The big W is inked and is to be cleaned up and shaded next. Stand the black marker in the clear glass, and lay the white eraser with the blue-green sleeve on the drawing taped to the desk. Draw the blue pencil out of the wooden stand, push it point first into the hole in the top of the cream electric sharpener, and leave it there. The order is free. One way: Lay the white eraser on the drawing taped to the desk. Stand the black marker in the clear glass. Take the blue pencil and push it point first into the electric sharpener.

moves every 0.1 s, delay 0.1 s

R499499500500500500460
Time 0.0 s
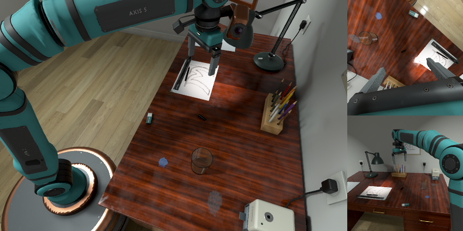C554 R521599379500600500450500587110

R494505500500498500460
R487515499500494500460
R477528499500489500460
R468539499500484500472
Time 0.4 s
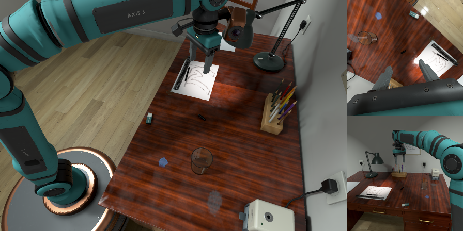C554 R518603379500600500446500584050

R463546499500481500500
R460550499500479500500
R459551499500478500500
R459552499500478500500
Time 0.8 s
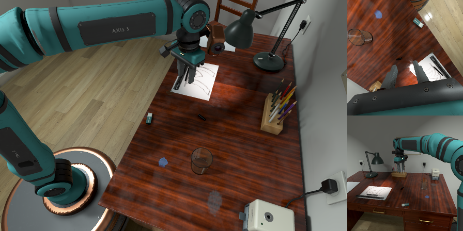C554 R507617378500600500430500572042

R459552498501478500500
R459552498501479500500
R459552498501479500500
R459552499500479500500
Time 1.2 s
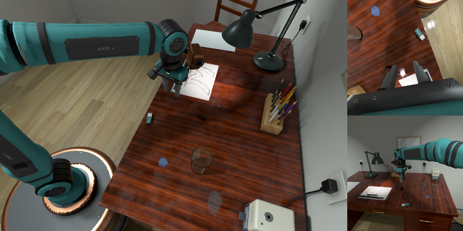C554 R492637378500600500413500550042

R459552499500478500500
R459552499500478500500
R460551498500479500500
R461549498500480500500
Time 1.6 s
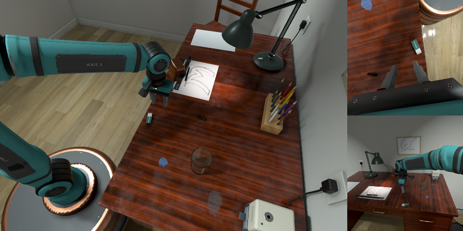C554 R481653378500600500404500529042

R465544499500482500500
R471536499501486500500
R481523499501491500500
R489512499
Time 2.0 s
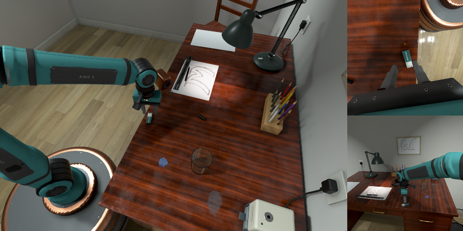C554 R469668377500600500400500509042

R496504499500498500500
hold
hold
R499498500
hold
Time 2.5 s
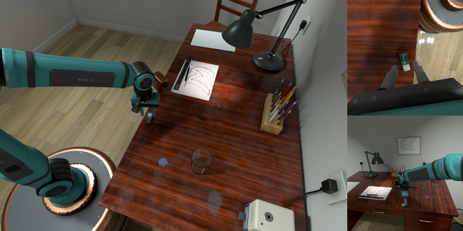C554 R468669377500600500400500507042

hold
R499497500
hold
hold
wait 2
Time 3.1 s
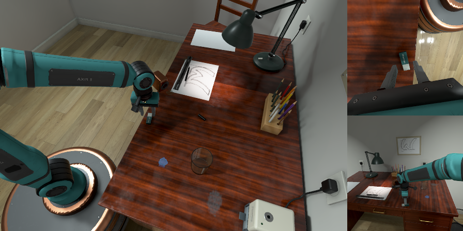C554 R468669377500600500400500507042

R499509499
R500518499
R500525500
R501524500
R500516500
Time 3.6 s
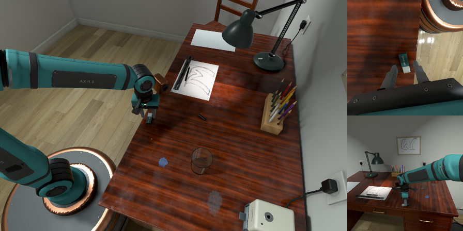C554 R468673377500600500400500507042

hold
hold
hold
hold
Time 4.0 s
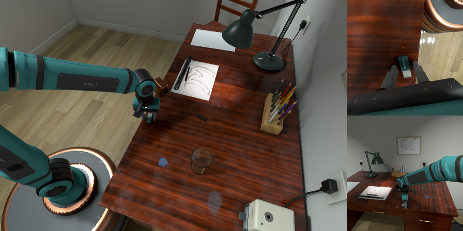C554 R468678377500600500400500507042

hold
R500500499
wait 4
R499499500500500500460
R499499500500500500460
R499499500500500500466
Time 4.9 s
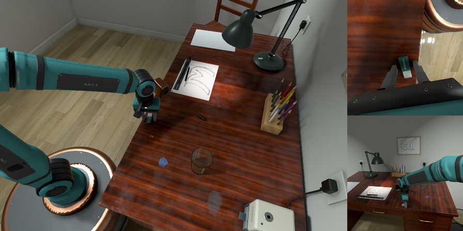C554 R469678377500600500400500507034

hold
R500492500
R502480502
R510471511
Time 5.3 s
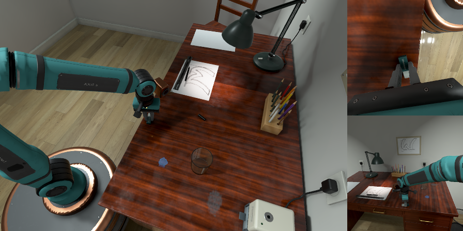C554 R468678377500600500400500507018

R522470524501502500500
R534478537500503500500
R542488546500504500500
R544494550500504500500
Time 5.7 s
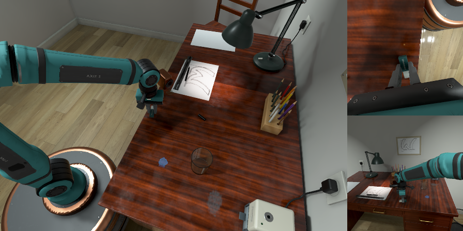C554 R474669383500600500400500509018

R545497552501504500500
R546498552501505500500
R546499552501505500500
R546499552500505500500
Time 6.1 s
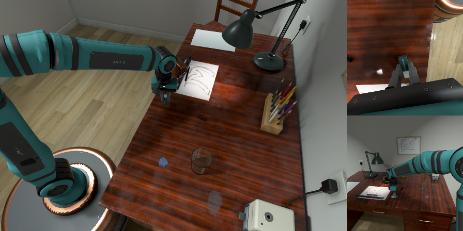C554 R491668403499600500401499515018

R546499551500504499500
R546499551500504499500
R545499551501504499500
R545499552501505500500
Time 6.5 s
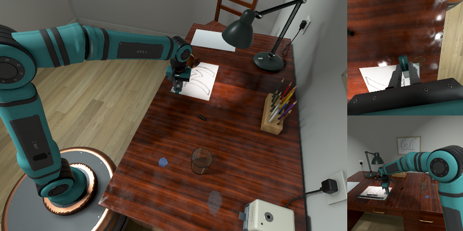C554 R507668420500600500402500519018

R546499551501505500500
R543505548500504500500
R538515542500503499500
R527523531500502499500
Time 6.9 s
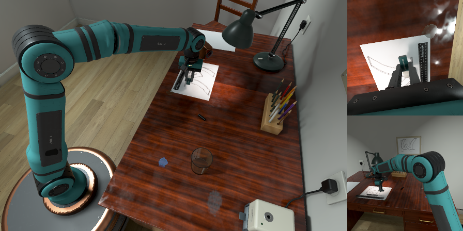C554 R520668435499600500403499524018

R515526517501502499500
R506521506
R501512500
hold
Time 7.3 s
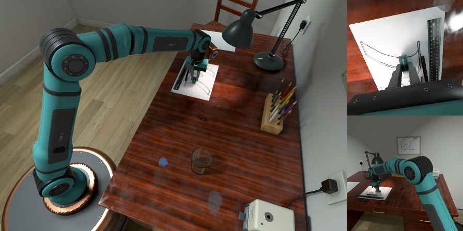C554 R527677443500600500404500526018

hold
hold
hold
R500499500500500500514
hold
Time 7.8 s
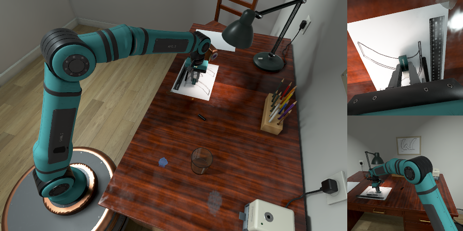C554 R527678443500600500404500526018

hold
hold
R499492499
R499481500
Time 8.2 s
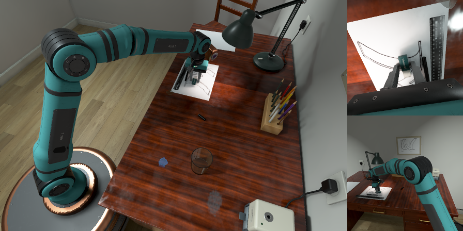C554 R527678443500600500404500526032

R496474509500499501500
R490474525501498502500
R485482540501498504500
R482490550501497504500
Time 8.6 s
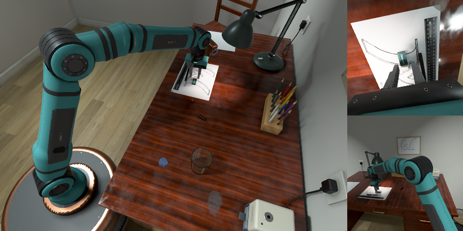C554 R526671446499600501403499526032

R482496548501497504500
R485498540501498504500
R489498527
R494499515
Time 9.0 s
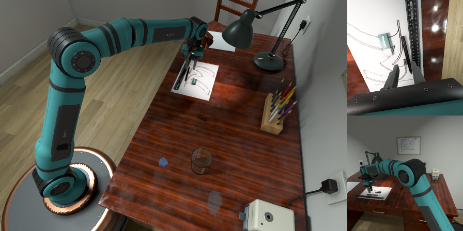C554 R520669461495600501403495523032

hold
hold
R500498499
hold
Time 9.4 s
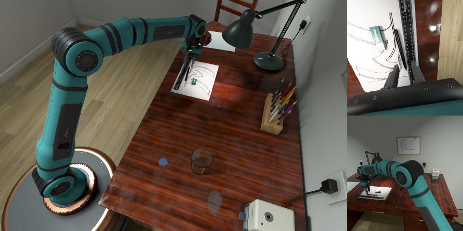C554 R519669465493600502403493523032

hold
hold
R500498498
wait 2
R501507498500500500492
R502516497
R502524497
R501523498
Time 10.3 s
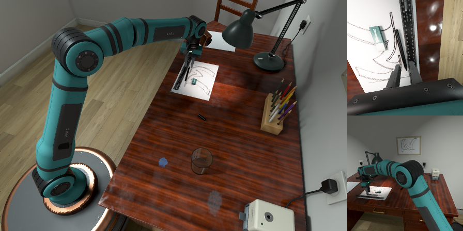C554 R519672465493600502403493523024

R499516499
hold
R499501499
hold
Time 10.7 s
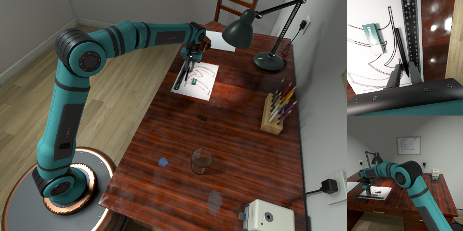C554 R520678465493600501403493523024

hold
R500498499500500500476
hold
hold
